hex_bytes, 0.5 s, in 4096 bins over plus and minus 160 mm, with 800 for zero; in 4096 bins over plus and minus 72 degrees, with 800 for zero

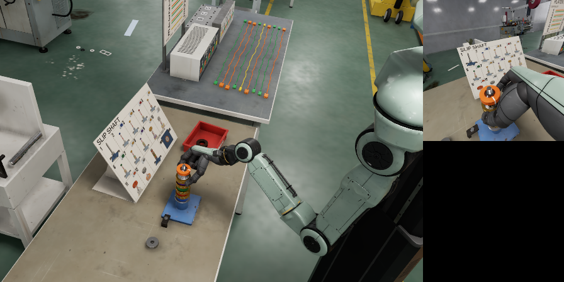R -15 983 925, -56 77 -31, -48 0 88, 34, tips 21 19 149, 19 90 150, 8 54 76, -14 51 68. Base. Camera 1967, 5 66 75, 100 -8 0

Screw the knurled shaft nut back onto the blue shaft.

8897B24C47ED7D481A8C57F276F80180C8BD8018008058688007F685A800800800
